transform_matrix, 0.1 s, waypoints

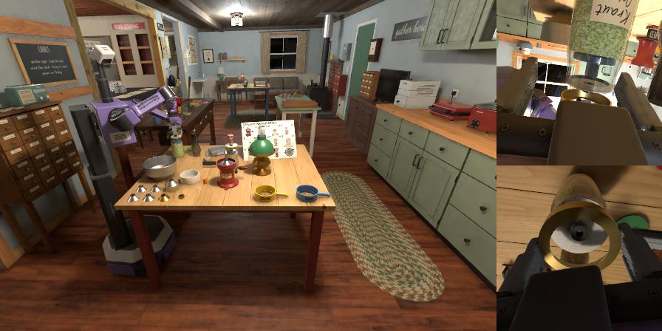R 456 53 210, 0 0 -100, 37 93 0, 89. L 471 132 148, -46 -81 -37, 87 -50 0, 94. Base. Camera -140 -1699 730, 54 72 -43, 79 -61 -2
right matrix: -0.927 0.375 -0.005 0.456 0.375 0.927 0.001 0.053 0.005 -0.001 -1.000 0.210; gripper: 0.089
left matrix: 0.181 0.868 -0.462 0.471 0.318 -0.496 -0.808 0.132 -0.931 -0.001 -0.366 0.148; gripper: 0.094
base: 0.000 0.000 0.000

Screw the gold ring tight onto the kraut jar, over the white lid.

right matrix: -0.922 0.387 -0.001 0.456 0.387 0.922 0.001 0.053 0.002 0.000 -1.000 0.209; gripper: 0.073
left matrix: 0.067 0.937 -0.342 0.474 0.179 -0.348 -0.920 0.103 -0.982 0.001 -0.191 0.121
